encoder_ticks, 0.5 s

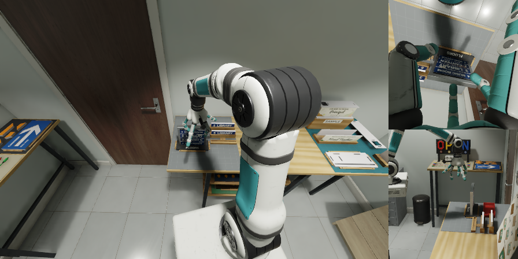R joints -4 13 110 0 58 -33, 537 32 291, 0 0 -100, 80 60 0, 78, tips 0 -54 147, 113 -37 129, 25 35 147, -25 35 147, -113 -37 129. Torso joints 827. Camera 20 169 871, 66 -15 -73, -23 -97 0
2005,2193,3298,2047,2703,1673,78,0,-54,147,113,-37,129,25,35,147,-25,35,147,-113,-37,129,827

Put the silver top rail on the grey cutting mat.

2010,2201,3288,2048,2700,1893,47,0,-34,146,113,-37,129,18,23,146,-18,23,146,-113,-37,129,827
